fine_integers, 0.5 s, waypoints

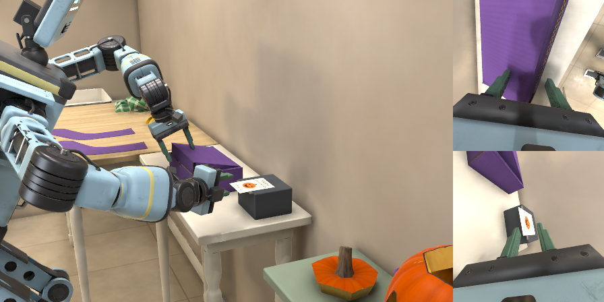R 537 -338 104, 81 55 -20, 25 -1 97, 35. L 521 1 97, 35 0 -94, -94 -2 -35, 72. Base. Camera 88 -1473 584, 35 88 -30, 93 -38 -2
53712,-33803,10413,11151,17910,15725,3478,52056,75,9675,-20490,20097,-3654,7189,0,0,0

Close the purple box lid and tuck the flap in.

54084,-33746,10328,11274,17850,15770,3478,53446,-491,11675,-23417,18110,-2494,6106,0,-9,-1
